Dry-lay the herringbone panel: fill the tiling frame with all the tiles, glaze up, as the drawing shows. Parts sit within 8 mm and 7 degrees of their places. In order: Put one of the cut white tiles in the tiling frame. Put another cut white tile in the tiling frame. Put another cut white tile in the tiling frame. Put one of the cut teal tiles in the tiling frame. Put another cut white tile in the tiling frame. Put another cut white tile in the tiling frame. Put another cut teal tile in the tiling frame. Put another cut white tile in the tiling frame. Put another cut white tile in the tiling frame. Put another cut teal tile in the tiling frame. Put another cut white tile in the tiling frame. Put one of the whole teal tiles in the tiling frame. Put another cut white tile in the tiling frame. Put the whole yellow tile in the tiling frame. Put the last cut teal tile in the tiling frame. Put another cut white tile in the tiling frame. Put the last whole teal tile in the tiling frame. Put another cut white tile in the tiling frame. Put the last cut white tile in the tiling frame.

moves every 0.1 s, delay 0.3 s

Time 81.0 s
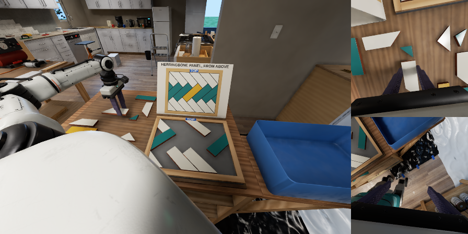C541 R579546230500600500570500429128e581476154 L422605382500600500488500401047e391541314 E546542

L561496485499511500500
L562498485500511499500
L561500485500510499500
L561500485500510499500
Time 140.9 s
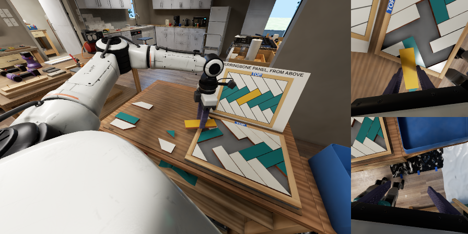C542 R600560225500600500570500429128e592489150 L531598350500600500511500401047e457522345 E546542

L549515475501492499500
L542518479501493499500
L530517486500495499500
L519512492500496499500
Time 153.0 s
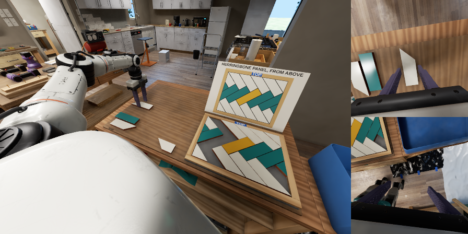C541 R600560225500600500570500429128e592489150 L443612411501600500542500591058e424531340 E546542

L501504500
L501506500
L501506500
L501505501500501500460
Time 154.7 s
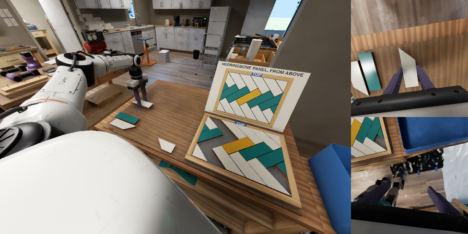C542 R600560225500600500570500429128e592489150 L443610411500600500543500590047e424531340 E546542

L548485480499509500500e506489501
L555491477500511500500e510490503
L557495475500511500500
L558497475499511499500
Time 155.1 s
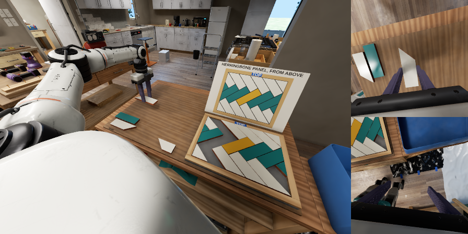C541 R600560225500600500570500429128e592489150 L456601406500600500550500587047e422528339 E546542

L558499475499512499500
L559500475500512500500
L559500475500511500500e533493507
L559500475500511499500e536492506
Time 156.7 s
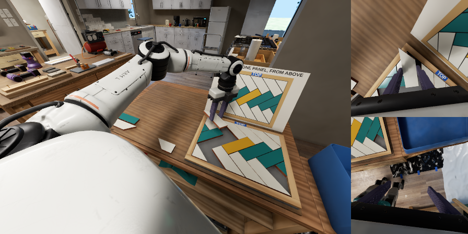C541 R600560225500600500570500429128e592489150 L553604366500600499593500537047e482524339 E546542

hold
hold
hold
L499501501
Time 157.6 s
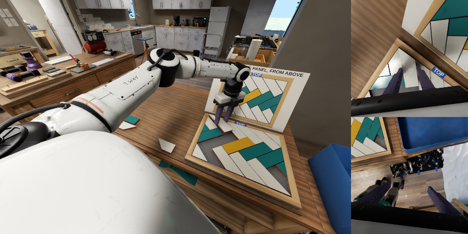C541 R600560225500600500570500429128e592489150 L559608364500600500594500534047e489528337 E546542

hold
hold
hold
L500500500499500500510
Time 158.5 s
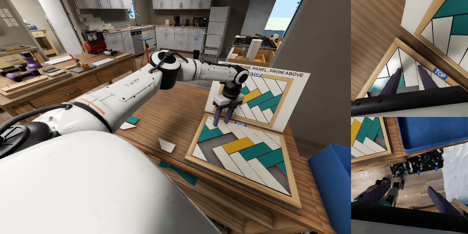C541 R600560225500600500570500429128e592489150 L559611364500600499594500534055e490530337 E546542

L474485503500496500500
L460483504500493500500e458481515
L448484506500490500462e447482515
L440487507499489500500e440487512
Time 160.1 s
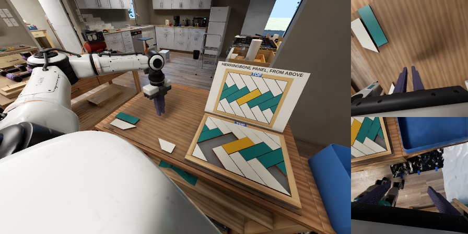C541 R600560225500600500570500429128e592489150 L475601372501600500565499576015e413529334 E546542

L441516507500489501500e477522474
L449522506500491501500e482521477
L461522504500493501500e488514483
L473518503500495501500
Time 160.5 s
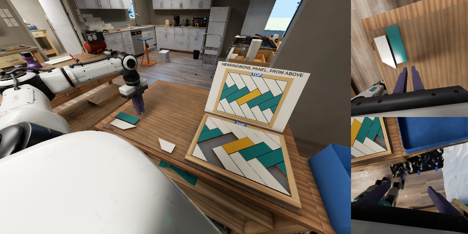C541 R600560225500600500570500429128e592489150 L447603375501600500551500586015e397538322 E546542

L485511502
L494505501
hold
L500500500500499500500
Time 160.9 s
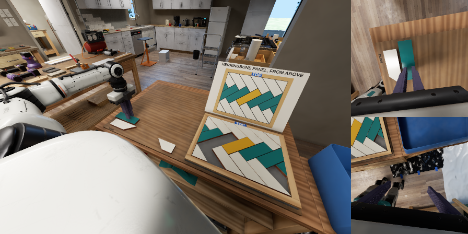C541 R600560225500600500570500429128e592489150 L432612377500600500543500590015e392545314 E546542

hold
hold
L491502505
L484504509
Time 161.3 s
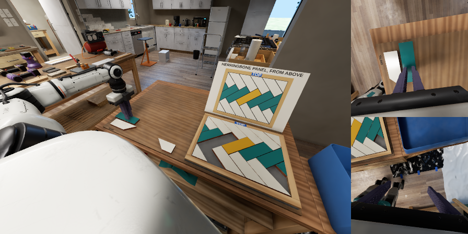C541 R600560225500600500570500429128e592489150 L431612377500600500542500591015e391545313 E546542

L488506506
L496506502
L499504500
L500502501
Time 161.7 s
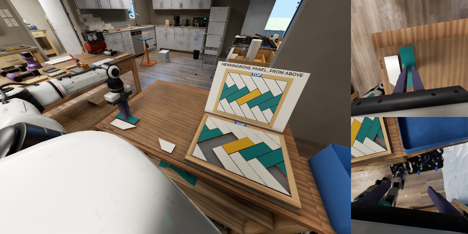C541 R600560225500600500570500429128e592489150 L427614379500600500542500591015e391545313 E546542

L501503503
L502503505
L503503506
L503502506
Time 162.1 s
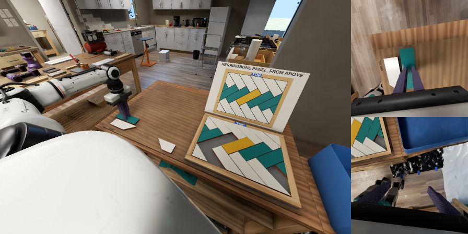C541 R600560225500600500570500429128e592489151 L427615380500600500542500591015e391545313 E546542

hold
L500500501500500500540
L499497500500500500540
L500493500500500500540
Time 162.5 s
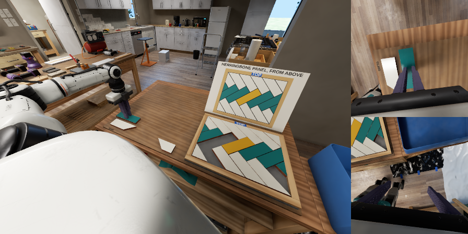C541 R600560225500600500570500429128e592489150 L428615382500600500542500591015e392543315 E546542

L500495500500500500539
L500498500
hold
hold
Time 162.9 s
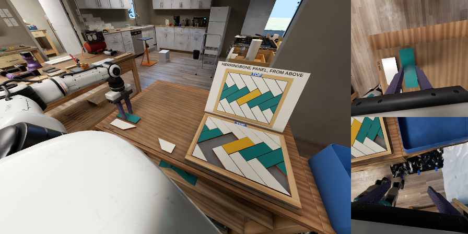C542 R600560225500600500570500429128e592489150 L428613381500600500542500591051e392543315 E546542

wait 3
L505499497
L511499495
L512499494
L510499495500499500500
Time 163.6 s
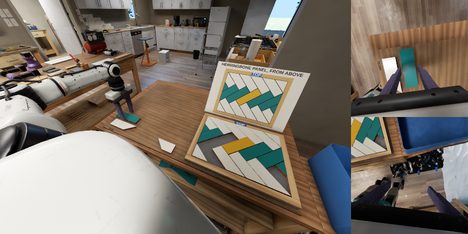C541 R600560225500600500570500429128e592489150 L427613381500600500542500591058e392543315 E546542

L506499497
hold
hold
hold
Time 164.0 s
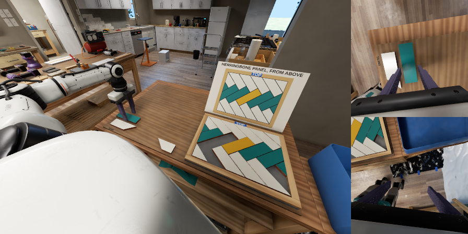C541 R600560225500600500570500429128e592489150 L432612379500600500542500591058e392543315 E546542

L500503500
L501506500
L501507500
L500506501500501500460
L500504500500500500460
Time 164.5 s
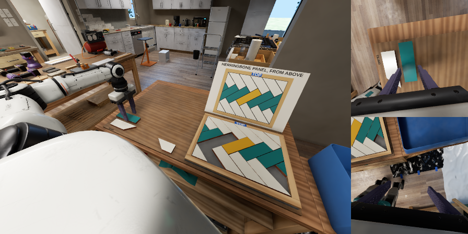C541 R600560225500600500570500429128e592489150 L432613379500600500541500591058e392543315 E546542

L500502500500500500460
hold
L500500500500500500490
L500500500500500500490
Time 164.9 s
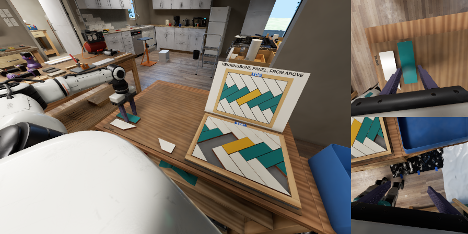C541 R600560225500600500570500429128e592489150 L433615379500600500542500591058e393542316 E546542

L500498500500500500490
L500489500
L501478500500501500500e499503498
L508472499500505500500e502502502
L518471496500510500500
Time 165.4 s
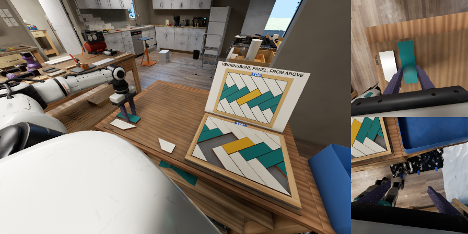C541 R600560225500600500570500429128e592489150 L433615379500600500542500591047e393542316 E546542

L532476493500517501500
L544482490500524500500
L554488487500530500500
L560492484500533500500
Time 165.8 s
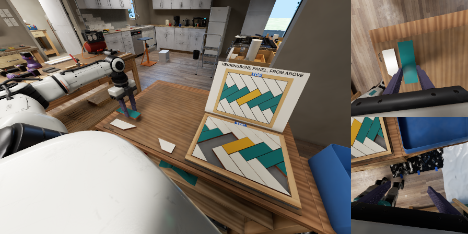C541 R600560225500600500570500429128e592489150 L437605378501600500548500588047e394543317 E546542

L561497482500534500500
L561499482500535499500
L561500480499535499500
L561499479499534499500e539478522
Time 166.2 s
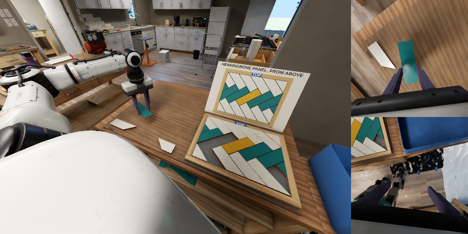C541 R600560225500600500570500429128e592489150 L459599373499600500580500560047e401535325 E546542

L560499479500534499500e543479520
L559499478501534499500e546481517
L559499476500534499500e551485515
L559499476500535499500e553488512
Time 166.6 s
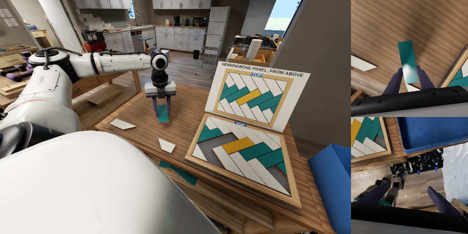C542 R600560225500600500570500429128e592489150 L485599365500600499599501511047e416527336 E546542

L559499475500535499500e554490508
L558500474500534499500e554493504
L556504473500533499500e554498501
L554508473500532499500e552503498
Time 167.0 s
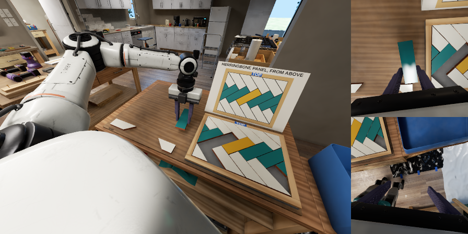C542 R600560225500600500570500429128e592489150 L511599355499600500591500460047e438519343 E546542

L548514475500529499500e548506495
L540517479501525499500e542507493
L528514485501518499500
L517510490500511499500
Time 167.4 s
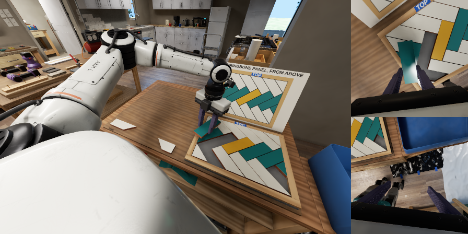C541 R600560225500600500570500429128e592489150 L536601343499600499560500420047e462518344 E546542

L508505496500505499500
hold
hold
L500499500
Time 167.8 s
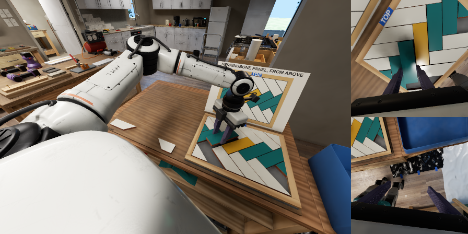C541 R600560225500600500570500429128e592489150 L549607336500600500535500406047e476521341 E546542

L500500500
L499502500
L497504501
L497506501
L499507500
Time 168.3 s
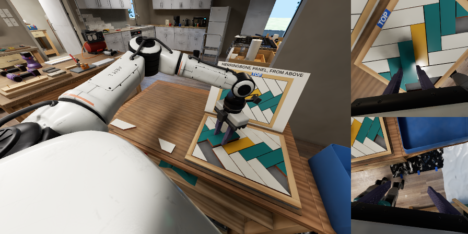C541 R600560225500600500570500429128e592489150 L550607336500600500534500406047e477522341 E546542

L501505500
L502503500
hold
L501500500
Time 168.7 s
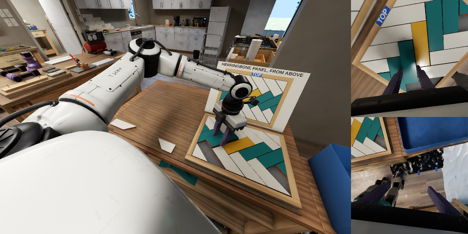C542 R600560225500600500570500429128e592489150 L549610336500600500534500406047e476523341 E546542

hold
hold
L500500500500500500510
L500500500500500500506
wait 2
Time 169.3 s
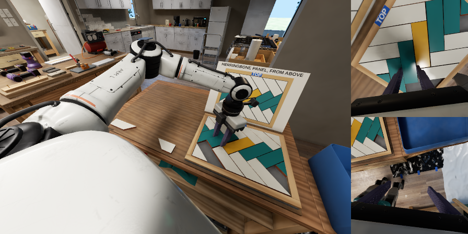C541 R600560225500600500570500429128e592489150 L549611336500600500534500406047e477524341 E546542

hold
hold
L498499501
L492493504500502500500
L484487509500503500500
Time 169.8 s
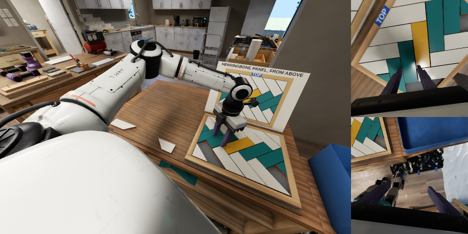C541 R600560225500600500570500429128e592489150 L550611336500600500534500406053e477524341 E546542

L471484516500506500500
L459483522500508500505e457492507
L450486525500510500500e448495506
L444489526500511501500e444500503
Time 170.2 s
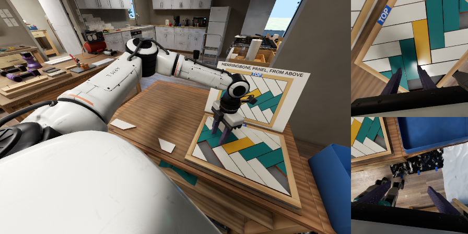C541 R600560225500600500570500429128e592489150 L546608338500600500532500405053e473522342 E546542

L441493526500511501500e443504499
L439496523499511501500e442506494
L439498521500512501500e444509490
L438500519500512501500e443512485
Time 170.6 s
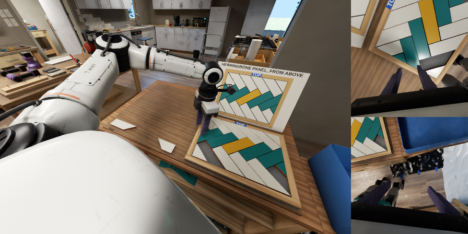C541 R600560225500600500570500429128e592489150 L525602348501600501518500402053e451521345 E546542

L438500517500511501500
L437500515500511501500
L437500512500512501500
L436500510500512501500
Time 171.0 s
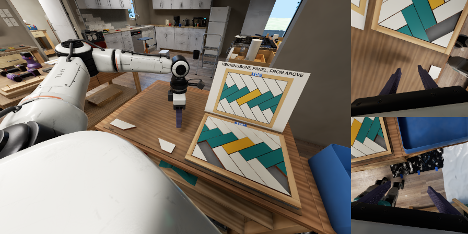C541 R600560225500600500570500429128e592489150 L499601357501600500500500400058e425525340 E546542

L435500508500511501500
L436501506500511501500
L437506504500511501500e469525463
L439512502500511501500
